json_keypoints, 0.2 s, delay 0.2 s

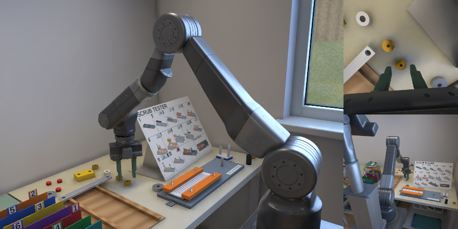R 627 -10 42, 0 0 -100, -59 -81 0, 39. Base. Camera -115 690 508, 59 -77 -24, -80 -61 -1
{"arm": {"points": [627.2, -9.7, 161.6, 644.2, 14.2, 41.6, 609.4, -33.9, 41.7]}, "base": [0.0, 0.0, 0.000]}

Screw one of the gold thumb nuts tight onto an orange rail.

{"arm": {"points": [629.6, -12.4, 161.1, 647.2, 11.4, 41.1, 612.2, -36.6, 41.2]}, "base": [0.1, 0.1, 0.000]}
